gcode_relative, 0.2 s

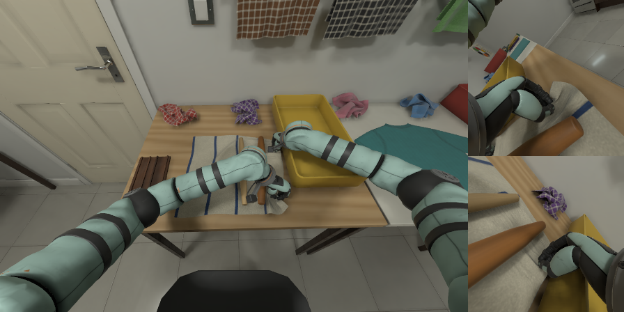R 606 -171 10, 0 0 -100, 100 9 0, 0, tips 13 38 101, 17 45 103, 4 48 103. L 400 -142 10, 0 -1 -100, 0 100 -1, 1, tips 14 -36 101, 17 -48 103, 4 -52 103. Base. Head 0 43. Camera 151 -1 542, 62 0 -78, 0 -100 0

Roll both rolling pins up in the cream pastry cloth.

T1 G91 G1 X-1.3 Y0.2 Z-0.1 A0.0 B0.0 C0.0 S0.3
T1 M100 (thumb) 0.6 3.5 -1.7
T1 M100 (index) 0.2 -2.7 -1.3
T1 M100 (middle) 0.0 -1.6 -0.9
T2 G91 G1 X-0.2 Y1.7 Z-0.4 A0.0 B0.0 C0.0 S0.0
T2 M100 (thumb) -0.4 -1.1 0.6
T2 M100 (index) -0.1 1.0 -0.3
T2 M100 (middle) 0.0 1.6 0.1
